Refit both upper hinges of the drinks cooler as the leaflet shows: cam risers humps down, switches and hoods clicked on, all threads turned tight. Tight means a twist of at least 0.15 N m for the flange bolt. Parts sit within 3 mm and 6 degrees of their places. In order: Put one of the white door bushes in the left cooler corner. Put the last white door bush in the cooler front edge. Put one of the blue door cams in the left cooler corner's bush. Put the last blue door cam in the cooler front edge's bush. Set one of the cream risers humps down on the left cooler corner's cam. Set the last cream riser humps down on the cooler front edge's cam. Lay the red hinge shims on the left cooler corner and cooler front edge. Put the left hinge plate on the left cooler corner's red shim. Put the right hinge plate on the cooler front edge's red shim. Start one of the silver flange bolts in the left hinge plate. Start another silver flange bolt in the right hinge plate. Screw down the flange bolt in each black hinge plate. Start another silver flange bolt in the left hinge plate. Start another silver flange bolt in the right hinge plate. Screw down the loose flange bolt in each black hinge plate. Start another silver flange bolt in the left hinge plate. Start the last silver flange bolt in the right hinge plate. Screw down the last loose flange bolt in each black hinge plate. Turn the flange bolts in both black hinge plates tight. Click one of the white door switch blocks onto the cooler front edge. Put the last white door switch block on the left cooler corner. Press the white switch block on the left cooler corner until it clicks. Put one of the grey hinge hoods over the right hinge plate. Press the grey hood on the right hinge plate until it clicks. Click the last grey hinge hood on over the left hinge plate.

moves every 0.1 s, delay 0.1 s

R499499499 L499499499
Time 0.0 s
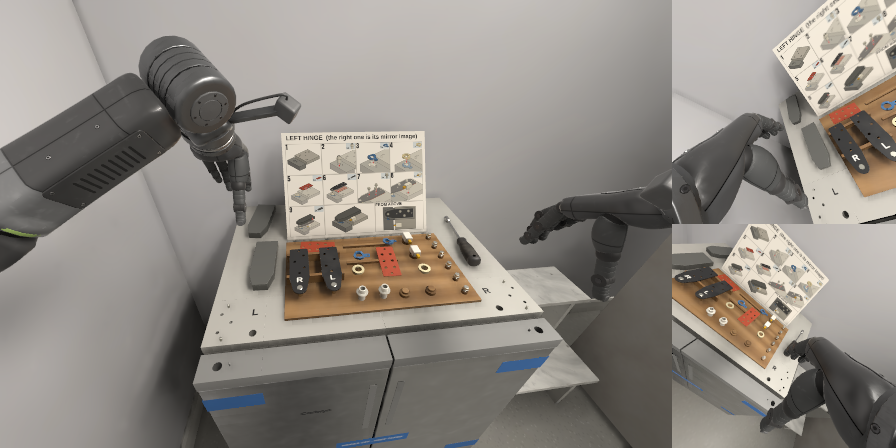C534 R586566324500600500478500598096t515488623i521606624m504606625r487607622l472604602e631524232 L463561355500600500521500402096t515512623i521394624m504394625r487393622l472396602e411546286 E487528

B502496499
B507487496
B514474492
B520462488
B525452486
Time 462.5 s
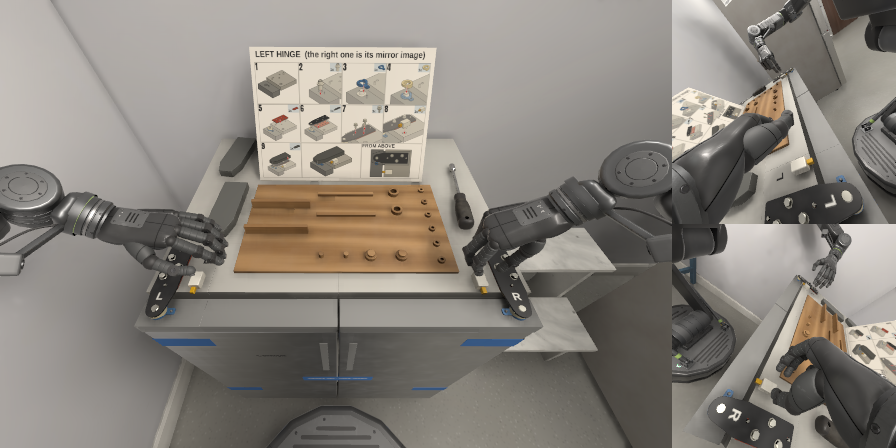C548 R570603313499600498400499502025t515526624i524567625m506566625r490540566l479539559e636559253 L437604314526596496404526489000t548424589i516421629m504434615r487430614l471420603e367555248 E500543

Lt475529494r503529452l506542460
Lt484518493r501504477l504510472
Lt494506497m500501494r500500493l504500490
L500500500t498502498i500503499r500501498l502500495
L500505500t499501498i500503499
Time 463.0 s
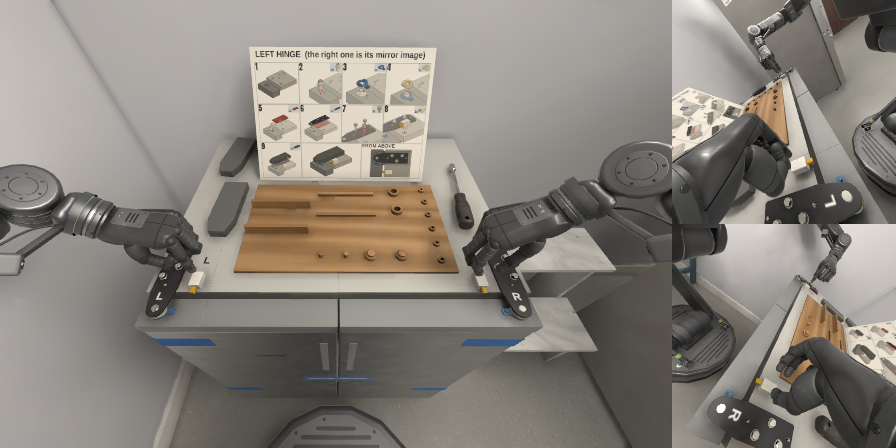C548 R570603313499600498400499502025t515526624i524567625m506566625r490540566l479539559e636559253 L437604314526596496404526489000t523454583i517449625m506457576r490459567l477461562e367555248 E500543

L500510500
L500511499
L500510499t499501499
L500508499
L500507500
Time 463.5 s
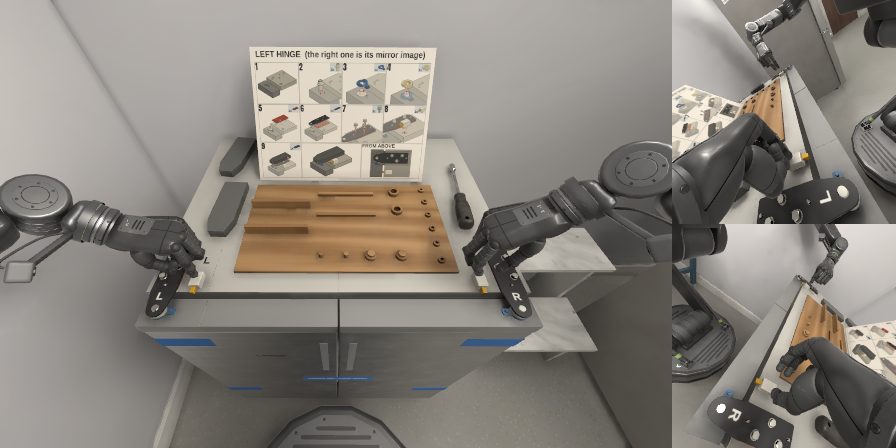C548 R570603313499600498400499502025t515526624i524567625m506566625r490540566l479539559e636559253 L437609314526596496404526489000t521456581i517452625m506457575r490460566l478462560e367556249 E500543

L500507500
L500508499i500501500
L499509499
hold
hold
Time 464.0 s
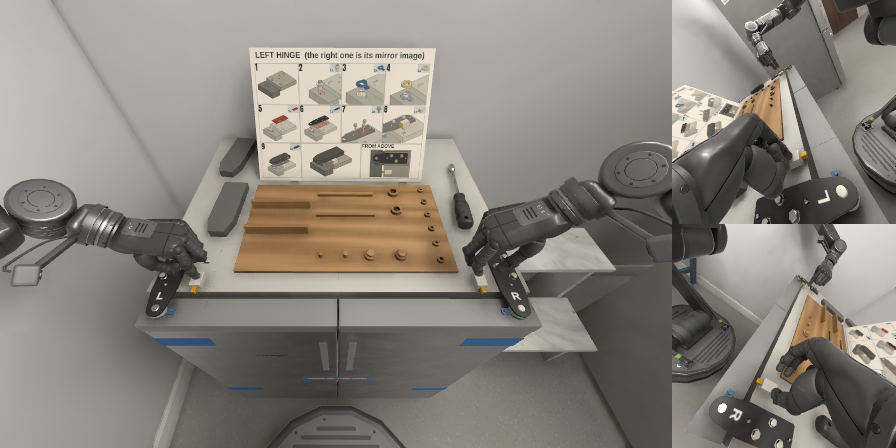C548 R570603313499600498400499502025t515526624i524567625m506566625r490540566l479539559e636559253 L437610315527596496404527489000t521456580i517453624m506457575r490460566l478462560e367557250 E500543

L498511500i500499500
L498513500
hold
L498513499i500498501
hold
hold
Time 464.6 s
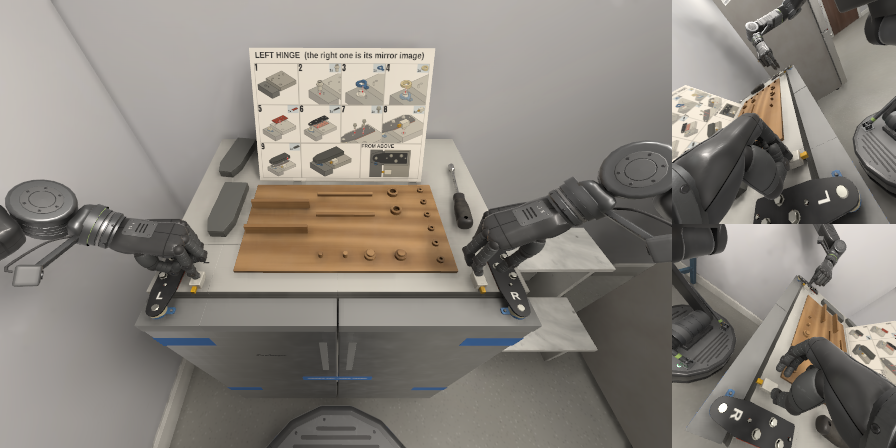C548 R570603313499600498400499502025t515526624i524567625m506566625r490540566l479539559e635559253 L437611315528596496404527489000t521456580i517452624m506457575r490460566l478462560e367557250 E500543

L498515499
L499516499
L499517499i499500500
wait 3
L498518500
L498519500
hold
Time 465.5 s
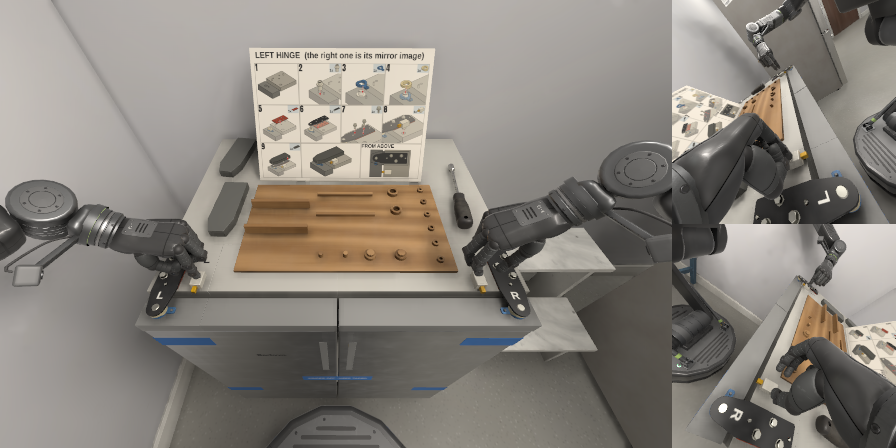C548 R570603313499600498400499502025t515526624i524567625m506566625r490540566l479539559e635559254 L437611315528596496404528489000t521456580i517453624m506457575r490460566l478462560e367557250 E500543

hold
L498521499i499498500
L498522499
Li499497501
Li499497501
hold
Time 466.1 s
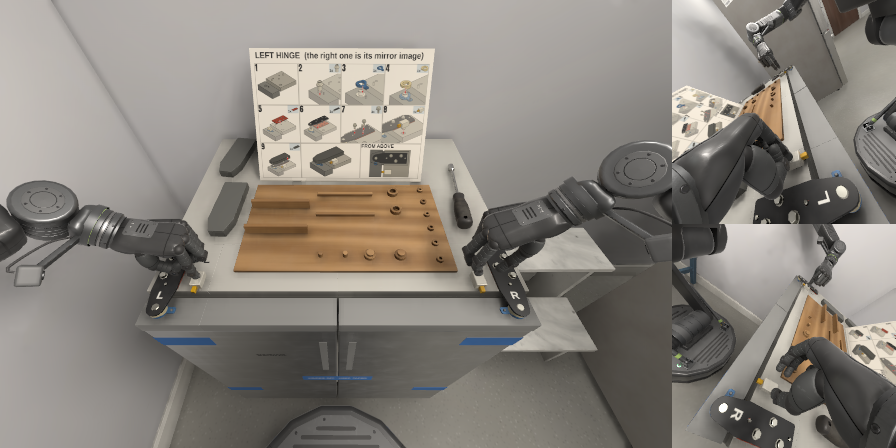C548 R570603313499600498400499502025t515526624i524567625m506566625r490540566l479539559e635559254 L437611315528596496405528489000t521456580i517454624m506457575r490460566l478462560e367557251 E500543

Li499496501
Li499498500
R496499503t500494500i500506500m500507500 L498519499
R491496505501500499500t500488500i500512500m500513500 L498516499
R482495508502500499500t500484500i500517500m500517500 L497513499
R473496511503500500500t500483500i500517500m500517500 L497509499
R463498515504500500500i500512500 L498506499i499497500
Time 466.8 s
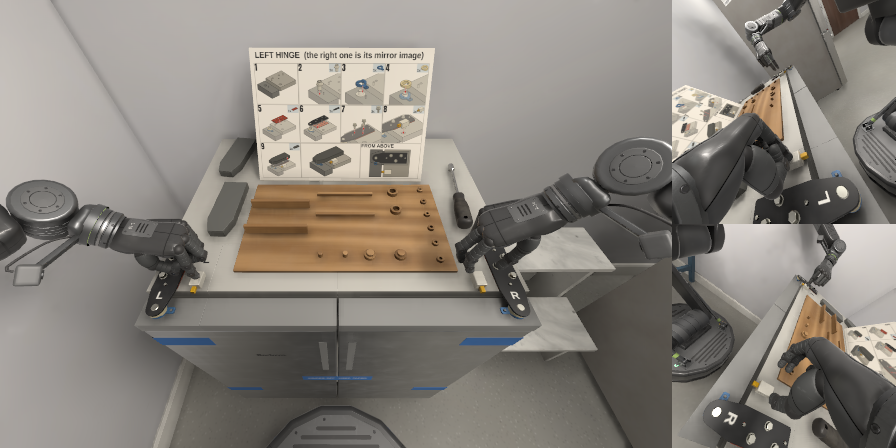C548 R567602315500600500400500502046t515516624i524577625m506578625r490540566l479539559e634560256 L437611315528596496404527489000t521456580i518454624m506457575r490460566l478462560e367557250 E500543

R455499519506500500500 L498502499i499497500
R449499521507500500500 L499499499i499496501
R447499521507501500500e476504539 L499496499i499496501
R447499520507501500500e472503540 L499491500i499495501
R447499520507500500500e470503539 L500486500500500500500i499497501
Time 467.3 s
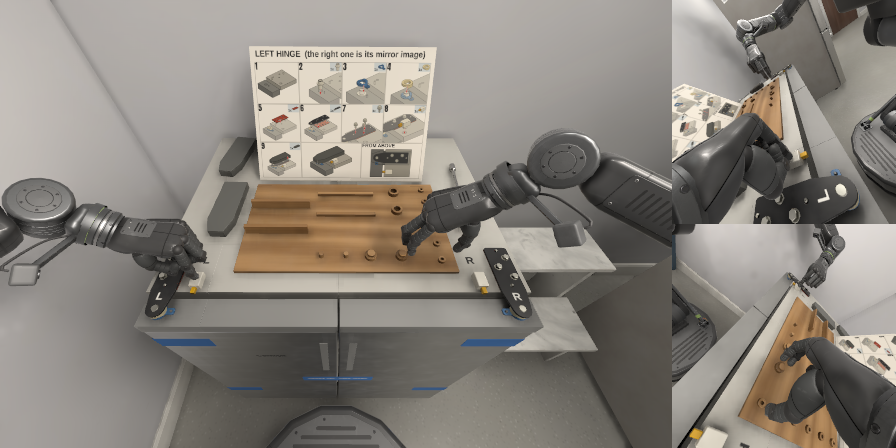C548 R542601325500599510400500502069t515505624i524589626m506589625r490540566l479539559e624563275 L437610314527596495404526489000t521456580i517453624m506457575r490460566l478462560e367557249 E500543

R447501520507500500500e466504539 L499480499500500502500i500499500
R448500521507500500500e464502536 L496473498500499505500i500499500
R448500520507501500500 L484471498501498508500
R448499520507501500500 L467475497502497510500i500498501
R448500520507500501500 L454481496502497512500i500498501
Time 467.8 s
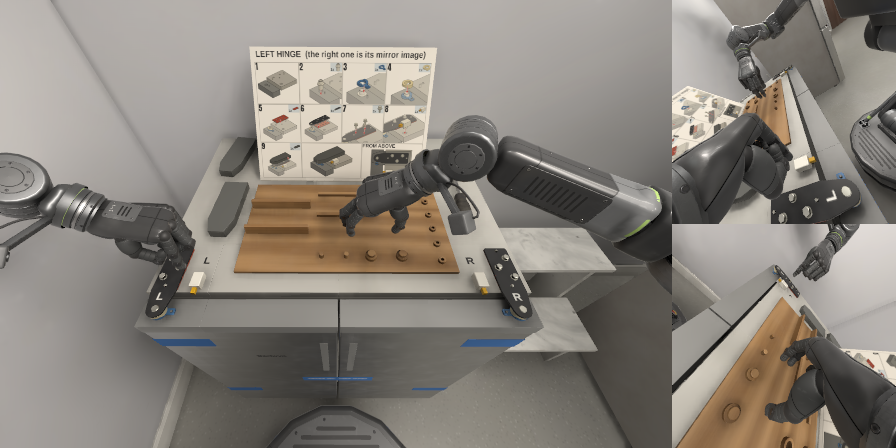C548 R516601336501598521400501503069t515505624i524589626m506589625r490540566l479539559e605565294 L432599314519598497403519488000t521456580i518454624m506457575r490460566l478462560e366554245 E500543

R447500520507500501500 L450486496501497512500
R449500520507500500500 L456491497501497511500
R449500521507500500500e452495521 L465495497501498509500
R449499521507500500500 L476499497501499506500
R449499521507501500500 L485504498
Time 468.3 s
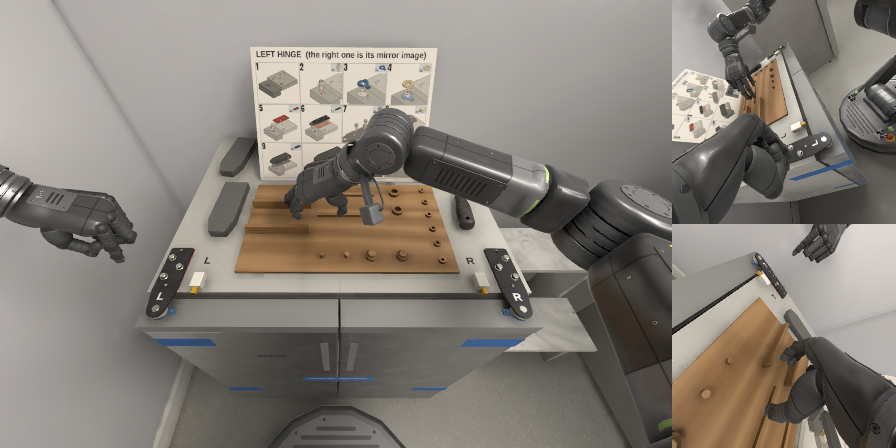C548 R492601346501595531400500503069t515505624i524589626m506589625r490540566l479539559e587564304 L411594313503600500401503483000t521456580i518452625m506457575r490460566l478462560e366552238 E500543

R448500521507501500500 L493505499
R449500521507500500500 L498503499
R449500520507500500500
R449500520508500500500e444489501
R450500520507500500500e443485497
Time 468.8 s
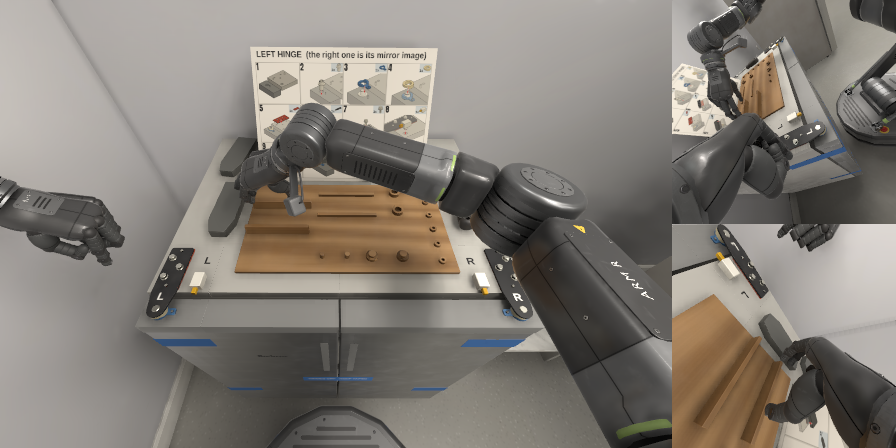C548 R462602358502591542400501504069t515505624i524589626m506589625r490540566l479539559e554562309 L407596312500600500401500483000t521456580i518452625m506457575r490460566l478462560e366552237 E500543

R452501520507500501500e442490492
R459504517506501501500
R468506514505501500500
R481509509504500500500
R491512505
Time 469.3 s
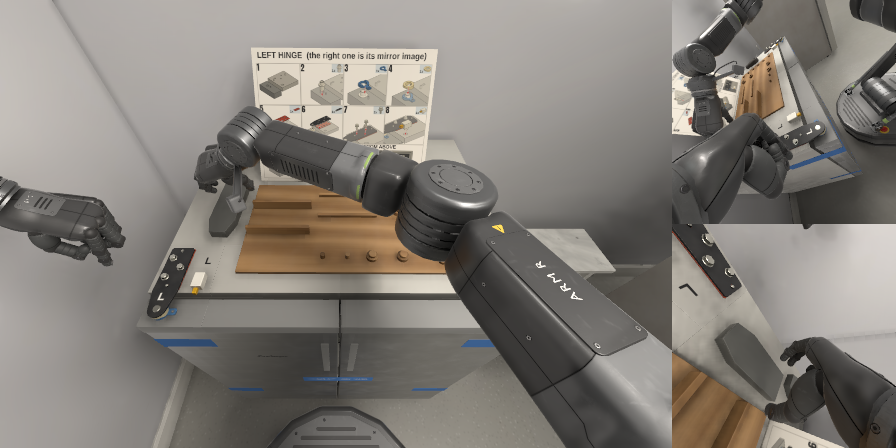C548 R441604367503586550400501505069t515505624i524589626m506589625r490540566l479539559e530560304 L407596313500600500401500483000t521456580i518452625m506457575r490460566l478462560e366552237 E500543

R499510502
R501505500
hold
hold
hold
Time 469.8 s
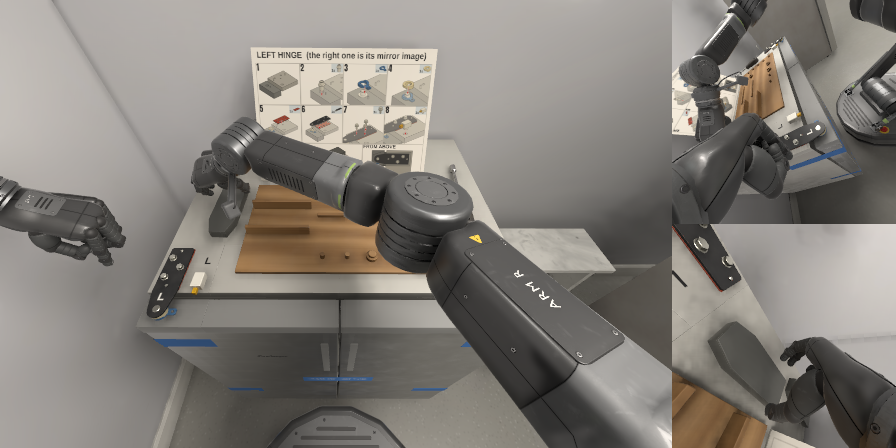C548 R440607368503586552400501504069t515505624i524589626m506589625r490540566l479539559e529562303 L407596313500600500401500483000t521456580i518452625m506457575r490460566l478462560e366552237 E500543

hold
hold
R503498498
L502498498
R502498498
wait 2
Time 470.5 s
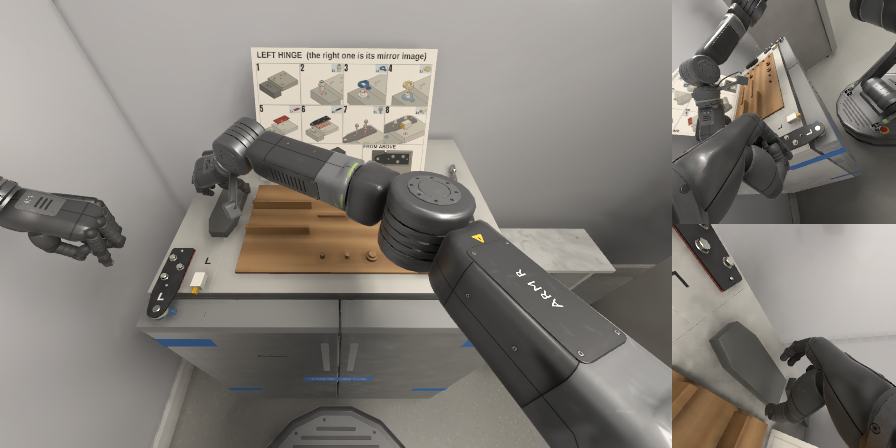C548 R440607368503586551400500504069t515505624i524589626m506589625r490540566l479539559e529562304 L407596312500600500401500483000t521456580i518452625m506457575r490460566l478462560e366552237 E500543

hold
R501500499
R501502498
R501504498500501501500
R501505498
R501505499
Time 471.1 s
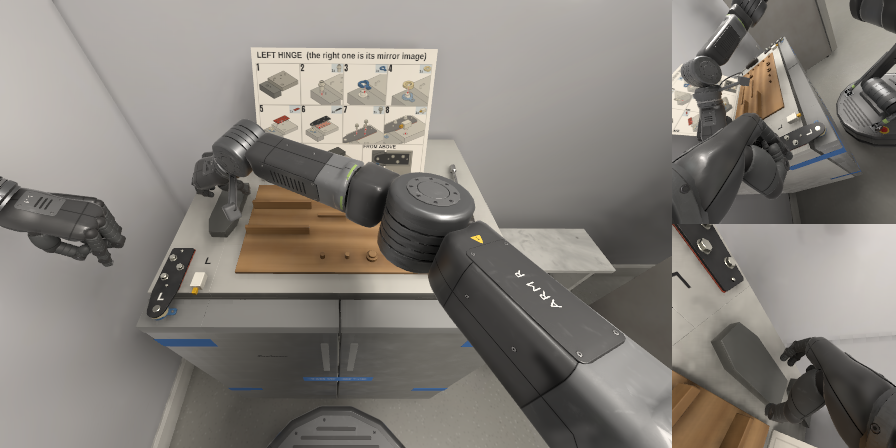C548 R440609368502586551400500505069t515505624i524589626m506589625r490540566l479539559e530563303 L407596312500600500401500483000t521456580i518452625m506457575r490460566l478462560e366552237 E500543

R501504499
R501504499
R501504499
R501505499
R501505499
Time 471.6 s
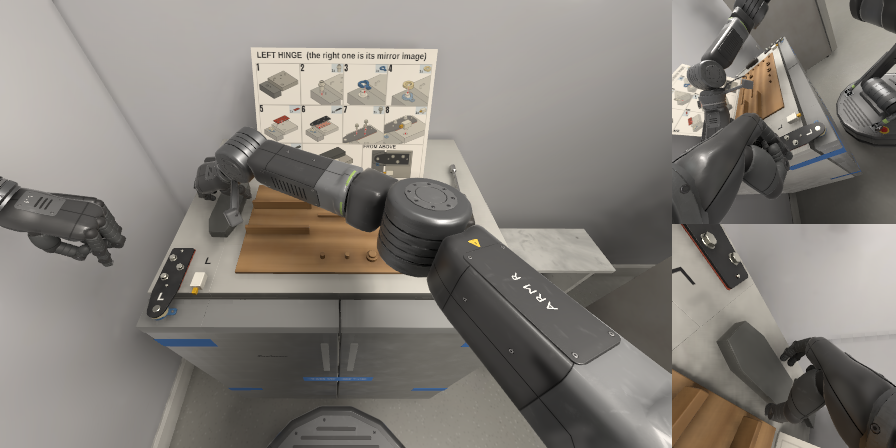C548 R440611368502586551400500505069t515505624i524589626m506589625r490540566l479539559e529564303 L407596312500600500401500483000t521456580i518452625m506457575r490460566l478462560e366552237 E500543

R501504499
hold
hold
Rt500504500i500499500m500498500
Rt500507500i500495500m500495500
hold
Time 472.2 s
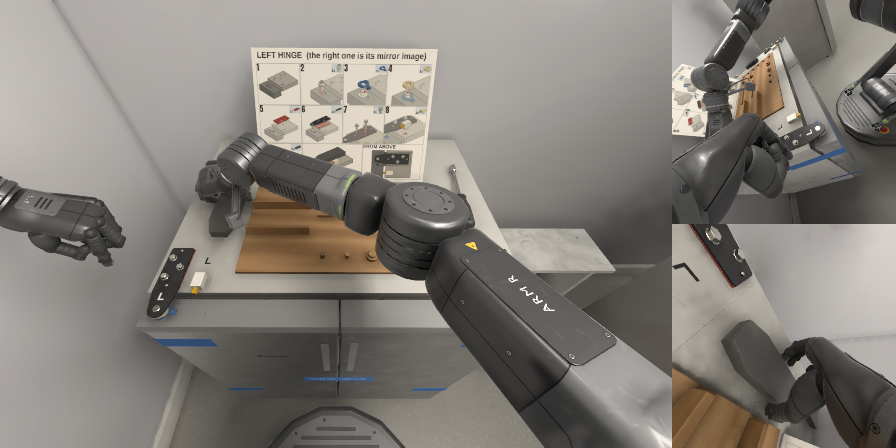C548 R440613368502586551400500505067t515506624i524589625m506588625r490540566l479539559e529565303 L407596312500600500401500483000t521456580i518452625m506457575r490460566l478462560e366552237 E500543

Rt500506500m500495500
Rt500505500i500495500m500495500
Rm500495500
Rt500499500i500495500m501500500
Ri501495500m500501500
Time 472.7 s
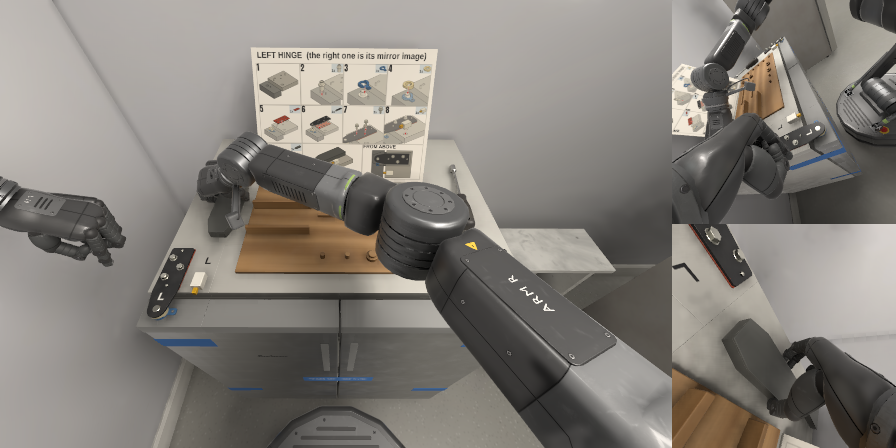C548 R440613368502586551400500505056t515512624i523583625m506583625r490540566l479539559e529565303 L407596312500600500401500483000t521456580i518452625m506457575r490460566l478462560e366552237 E500543

hold
Rt500511499m500495499r500500499
Rt501525497i499490499m500488498r500500497l500500498
Rt503537492i498484498m500482496
Rt503536491i498482497r500500497l501500497
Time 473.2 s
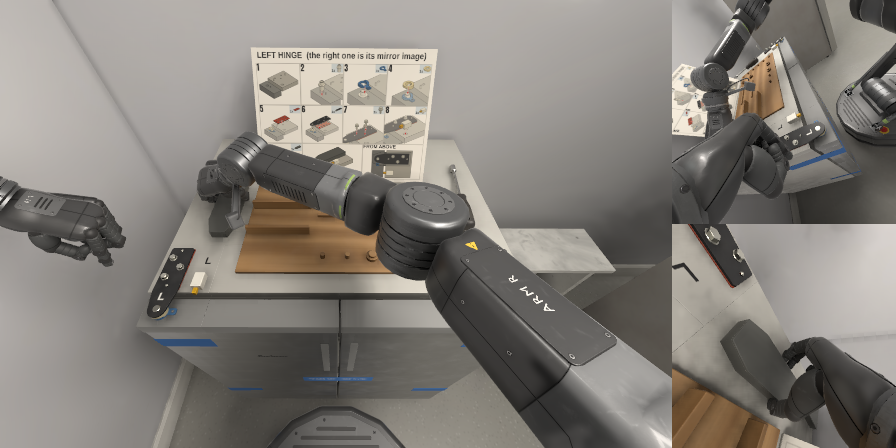C548 R440613368502586551400500505053t515513624i524581625m507582625r490540565l479539559e529565303 L407596312500600500401500483000t521456580i518452625m506457575r490460566l478462560e366552237 E500543

Rt503536490i499480496m499480495r500500497
Rr500500497l501501498
Ri499480497r500500497l500500498
Rr500500497l500500498
hold
Rr500501497l500501498 Lt500500501i499498501
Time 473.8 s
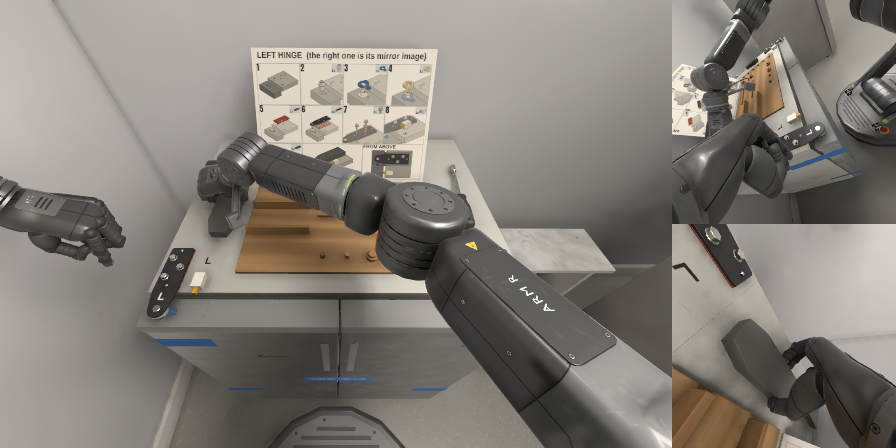C548 R440613368502586551400500505052t516514624i523581625m506581625r490540559l479540554e529565303 L407596312500600500401500483000t521456580i518452625m506457575r490460566l478462560e366552237 E500543

Lt499500513i499486503m500500507
Lt497514535i500466504m499492527
Rr499501499l500501498 Lt495541542i503452501m499467545
Lt495553530i505458499m500443542
Lt497541511i506470496m501450523l501499500
Rm500481495r500502499 Lt499522499i504482496m502466505
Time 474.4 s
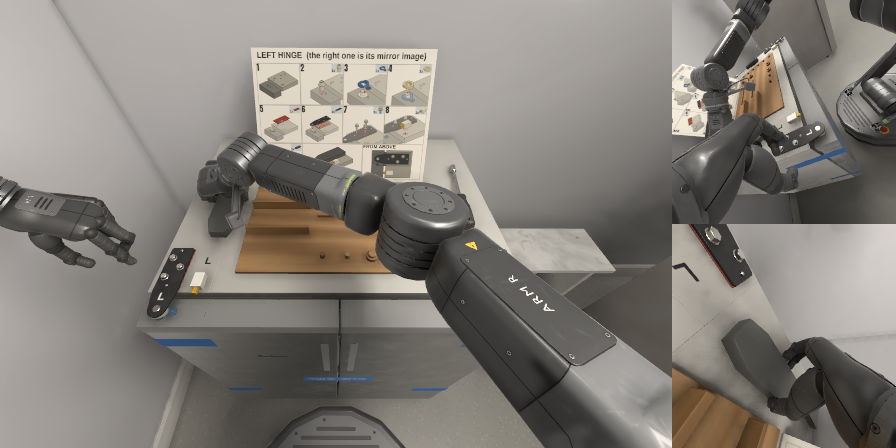C548 R440613368502586551400500505052t516514624i523581625m506581625r490541557l478541551e529565303 L407596312500600500401500483054t516489625i519412628m504429620r490460566l478462560e366552237 E500543

Lt500508498m501486500
Li501496499m501493500
hold
hold
Li498499500m499510500
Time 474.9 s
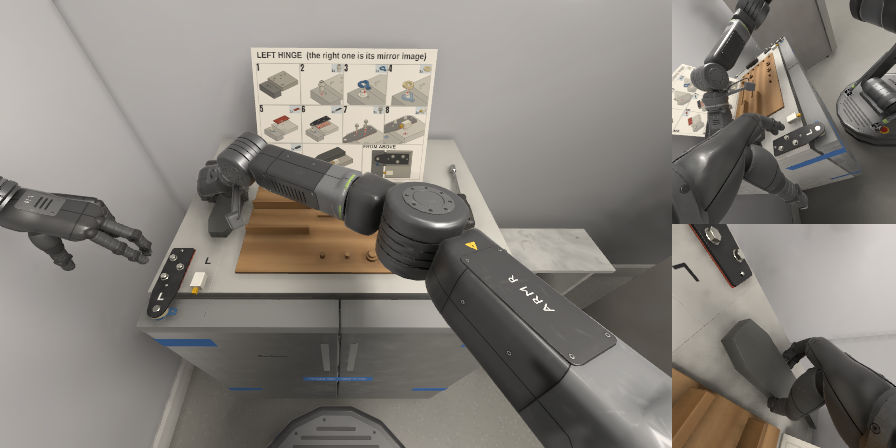C548 R440613368502586551400500505052t516514624i524581625m507581625r490543556l478541551e529565303 L407596312500600500401500483096t515512623i523395624m506394626r490460566l479461560e366552237 E500543

Li495500500m498537491
Li493500500m499555469
Li494500499m500549455
Lm502526463
hold
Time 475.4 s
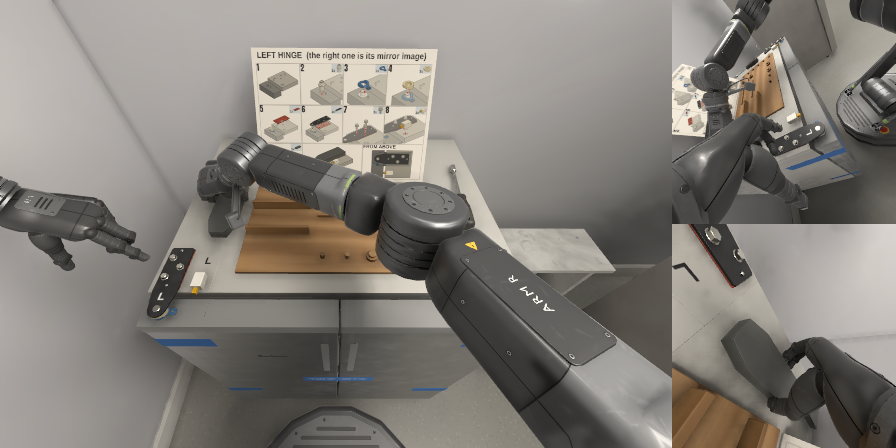C548 R440613368502586551400500505052t516514624i524581625m507581625r490543556l478541551e529565303 L407596312500600500401500483073t515512623i516397625m506453590r490460566l479461560e366552237 E500543

Lm500502493
Lm500501494
R502497498 L501499500500498500500t500496501i499504500
R502490498 L503500503500493500500t500491501i499509500
R503481498 L506501505500488500500t500488501i500510500
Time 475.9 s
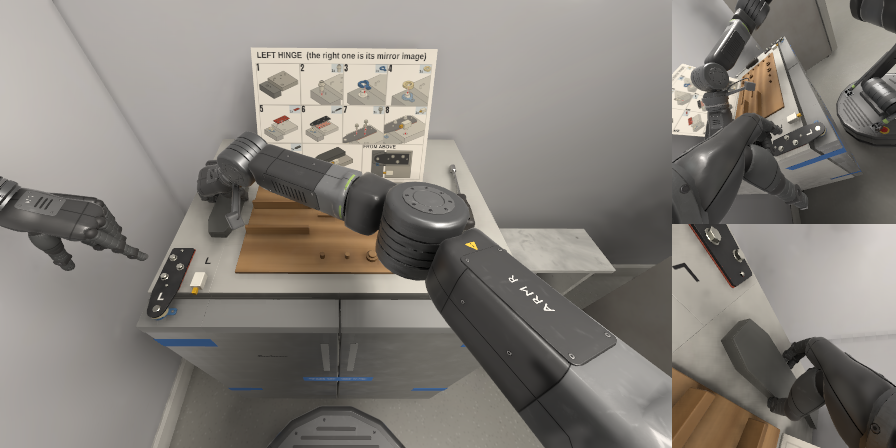C548 R440613368502586551400500505052t516514624i524581625m507581625r490543556l478541551e529565303 L407596313501600500402500481066t515510624i515402626m506457575r490460566l479461560e366552237 E500543

R507472497500499500500 L507501505500486499500t500488500i500506499
R519470494e523483511 L507501505501486499500t500489495i500507491
R537476488e547486515 L507501505501486499500t500488488i500511484
R551486483e562492514 L507501505501486499500t501488483i501511483
R558494481e566498509 L507501505501486499500t501491486i502509489
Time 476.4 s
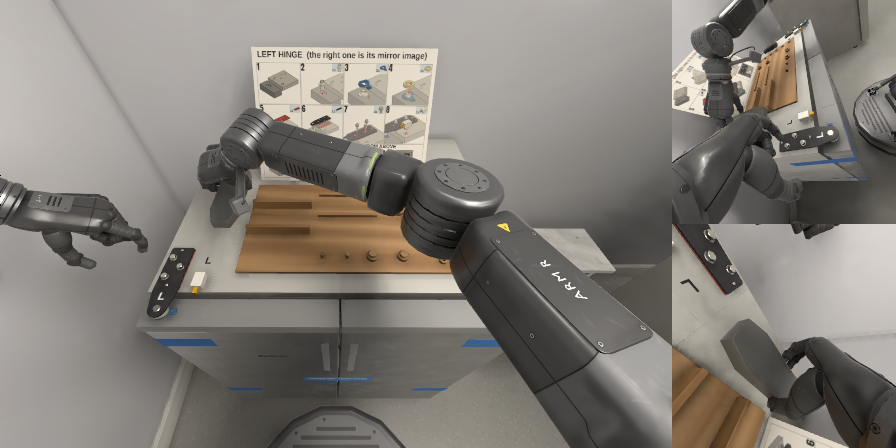C548 R450601365502586552400500504052t516514624i524581625m507581625r490543556l478541551e547559309 L410597316502600500409502459037t516490617i515419615m506457574r490460566l479461560e366552234 E500543

R559498480e564500503 L506502506501485499500t501489492i502510496
R558500480e561501498 L506502505501486499500t500490497i501510499
R559500480499499499500e560501493 L506502505501486499500t501488499i501512500
R559500481e558501489 L506502505500486500500t501492500i500505500
R558499481e556500485 L506501505501486500500t501494500i501505500
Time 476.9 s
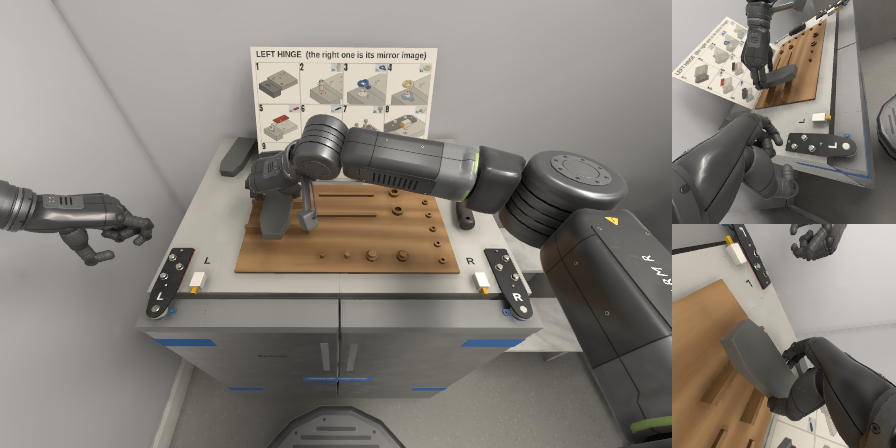C548 R475600356502586552400500504052t516514624i524581625m507581625r490543556l478541551e573559308 L412598319503600502421504439016t517476606i517433608m506457574r490460566l479461560e365552232 E500543

R559500481e556500481 L507501505501486499500
R559500481e555500476 L507501505501486499500t500502499i501505498m500499499r500500499
R559500481500499500500e554499472 L506502506501485499500t500504500i500501500m500499500r500499500
R558499481 L506502506501486500500t500498500
R558500481 L506502505501486500500t501492498i501506498m500500499r500500499l500500499
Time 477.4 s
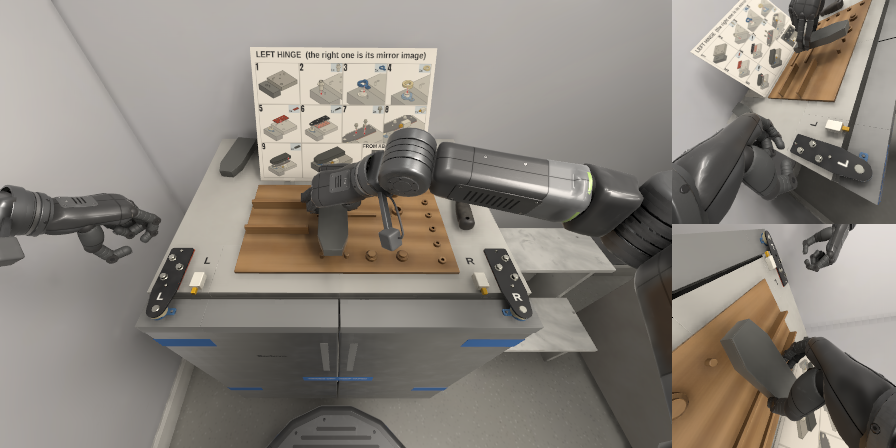C548 R507600346501585552400500502052t516514624i524581625m507581625r490543556l478541551e606558294 L415600322504600504441506420010t518472606i518438607m506456574r490460566l479461560e365552232 E500543

R558499481 L507502505501486500500t500500501i500500501m500500501r500501500l500501500
R558499481t504536490 L507503504501486500500t500499500i500501500r500501500l500501500
R559499481 L506504504501485499500i499496501m500500501r500500501
R559500481499499500500 L505504504502485499500
R558500481e532494447 L505505504501486500500l500499500
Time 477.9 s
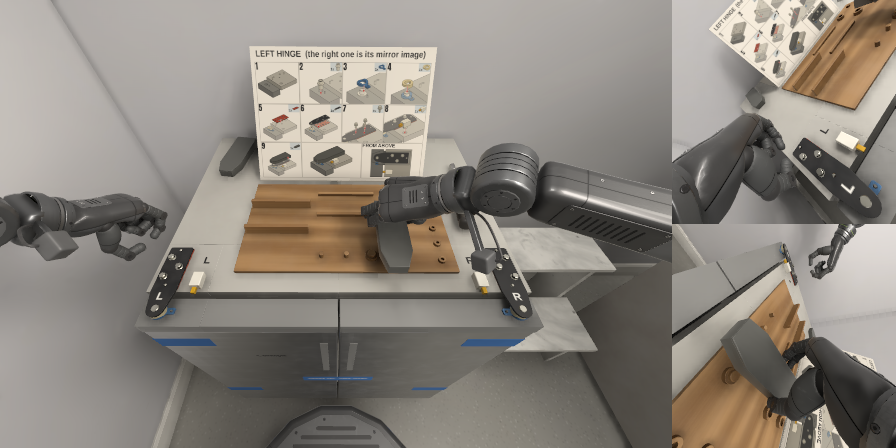C548 R536600336501585552400500502052t517514624i524581625m507581625r490543556l478541551e628558271 L418602325503600507462507408006t518468606i518438607m506456574r490460566l478462560e365553234 E500543

R558499482e528493445 L504506504501486500500
R558499482e523492445 L504507503501486500500
R557500481 L502508501501485500500
R557500482 L502508500501485500500l501500500
R555502483 L501508500501486500500
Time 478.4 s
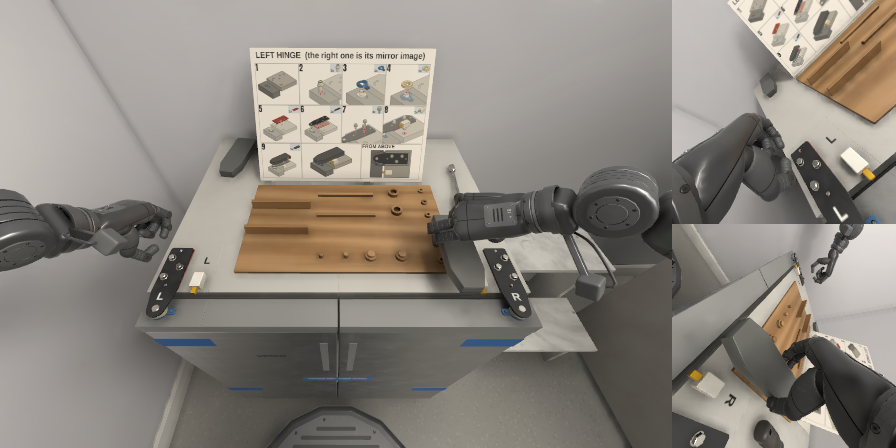C548 R564600327500586552400500501052t517514624i524581625m507581625r490543556l478541551e639554243 L419606327501600509486509401006t518468606i518437607m506456574r490460566l478461560e365554238 E500543

R549505485500499500500 L501509500501488500500
R538509488 L500511500
R525512492 L500512500
R513515496500500499500 L499513500
R504513499 L499512500
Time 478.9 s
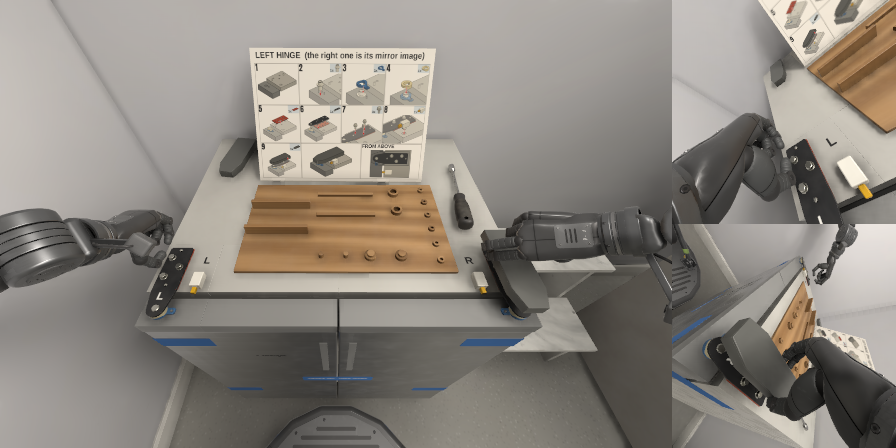C548 R584605321500586552400500500052t517514624i524581625m507581625r490543556l478541551e640553230 L419611327500599510500510401006t518468606i518437607m506456574r490460566l479461560e365555240 E500543

L499511500
L500507500
L500503500
Rt501536490m499482496
L500500500
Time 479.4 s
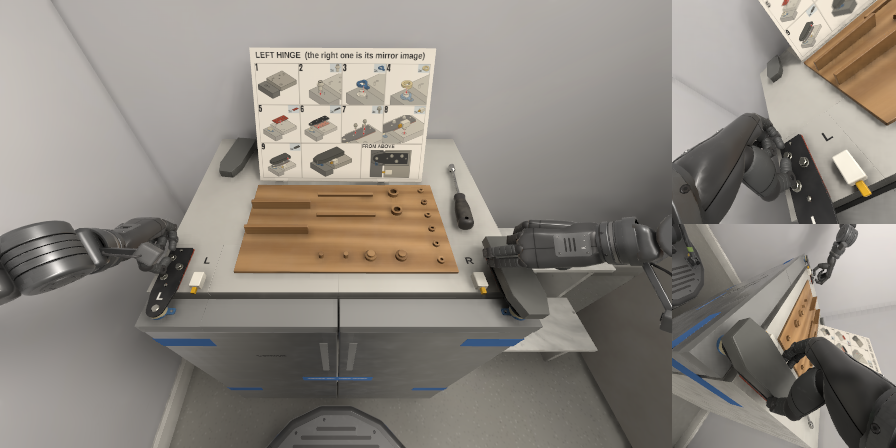C548 R585607321500586552400500501052t517514624i524581625m507581625r490543556l478541551e640553230 L419615327500599510499510401006t518468606i518437607m506456574r490460566l479461560e365556240 E500543

R500500500
hold
hold
hold
R499500502 L499500501
hold
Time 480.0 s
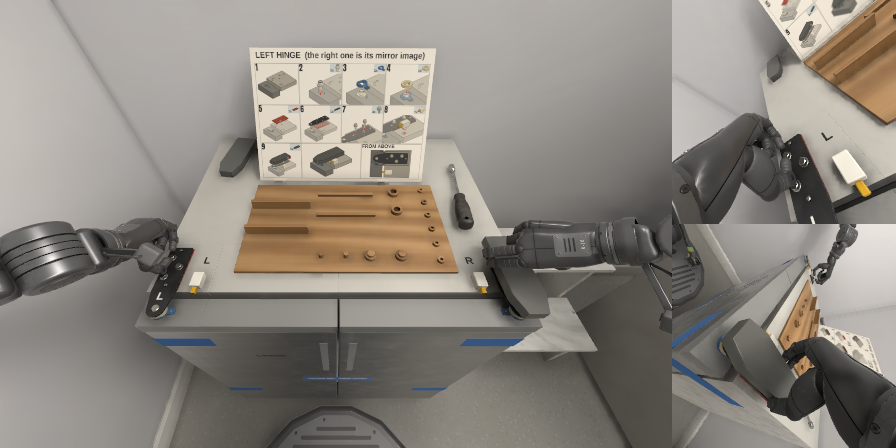C548 R585608321500586552400500500052t516514624i524581625m507581625r490543556l478541551e640553230 L419615327500599510499510401006t518468606i518437607m506456574r490460566l479461560e365556240 E500543

L499500501
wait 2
L500501500500499500500
L500502501t500498500i500502500
L500502501500499500500t500495500i501505500
hold
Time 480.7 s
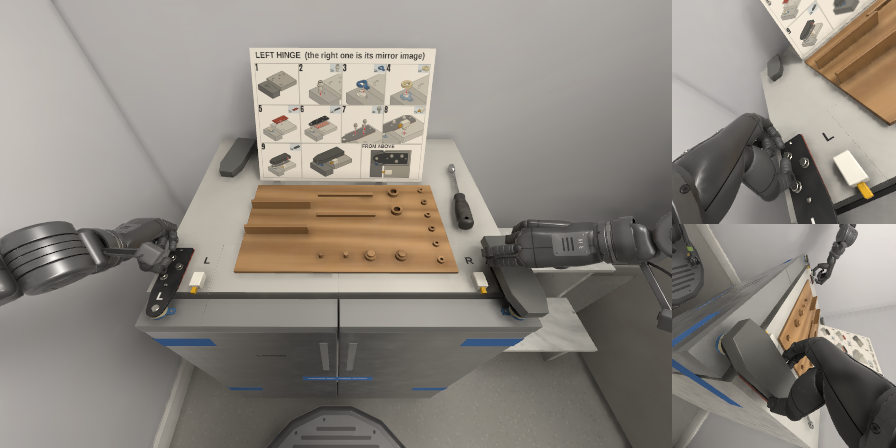C548 R584608321500586552400500500052t516514624i524581625m507581625r490543556l478541551e640553230 L419616328500599510500510401006t517468606i518437607m506456574r490460566l479461560e365556241 E500543

R499499500 L500501500t500499500i500505500
Lt500503500i500505500
Lt500503500i500505500
Li500505500
Lt500501500i500500499
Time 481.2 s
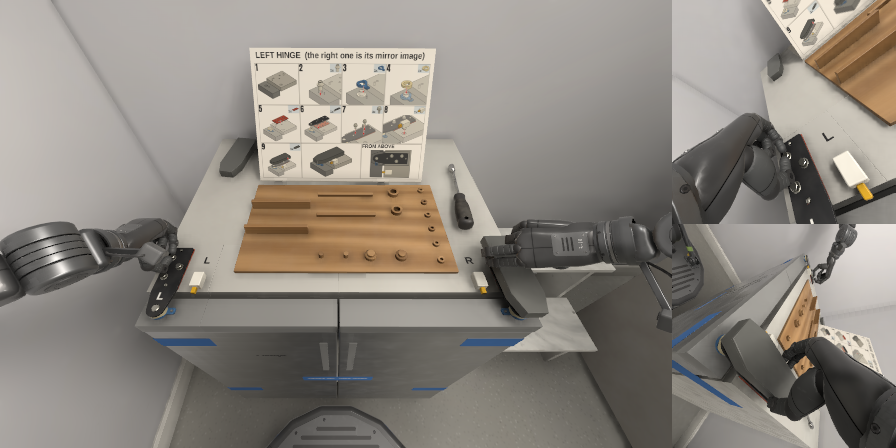C548 R584608321500586552400500501052t516514624i524581625m507581625r490543556l478541551e640553230 L419616328500599510501510401001t517466606i519445608m506457574r490460566l479461560e365556241 E500543

Lt502490495i502509494m500500499r500500498l500500499
Lt503480488i504517486m500500497r500500497l500500497
Lt504473482i506524480
Lt504474482m500500497r500500497
Lt504473481i506526478m500500497r500500497l501499498
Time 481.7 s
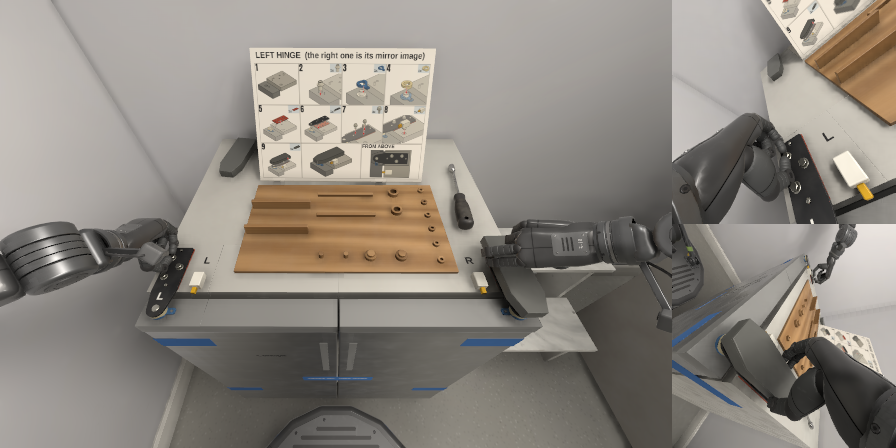C548 R584608321500586552400500500052t516514624i524581625m507581625r490543556l478541551e640553231 L419616328500599510501510401000t517465606i519444608m506457571r490460563l479461557e365556241 E500543

Lm500500497l501499498
Lm500500497r500500497l501499498
Lm500500497r500500497l500500498
L500501501500504500500
L500501501500513500500m500500497r500499497l500500498
L500501501500520500500
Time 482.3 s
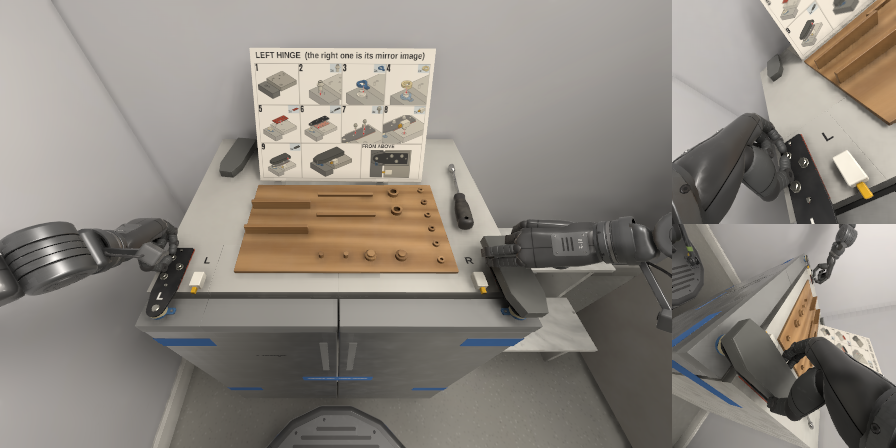C548 R584608321500586552400500500052t516514624i524581625m507581625r490543556l478541551e640553231 L419616328500599510497510401000t518465606i519444609m506456566r490460559l479460554e365556240 E500543

L500501501500523500500
L500501501500524500500m500499498r500499499l500499499
L501501501500524500500
L501501501500524500500
L501501501500524500500m500499499r499499499l500499499
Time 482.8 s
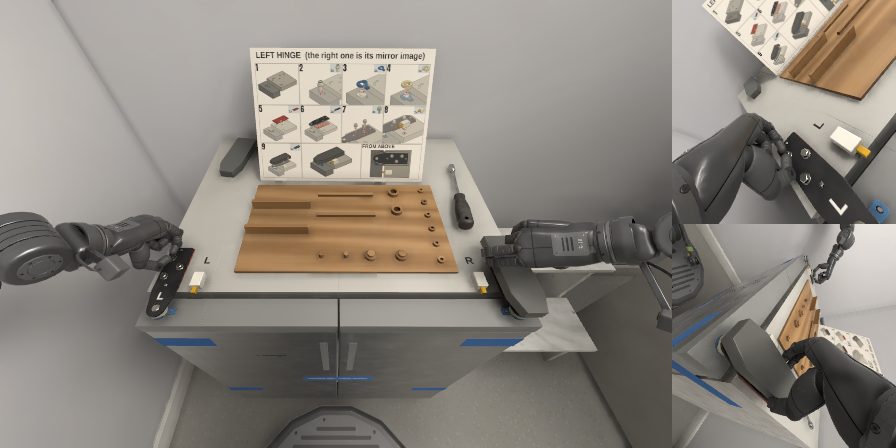C548 R584608321500586552400500500052t516514624i524581625m507581625r490543556l478541551e640553231 L419616328504600509462510408000t520464606i519444609m506456563r490459557l478459552e365555237 E500543

L502501501500519500500
hold
L502501500500504500500
hold
hold
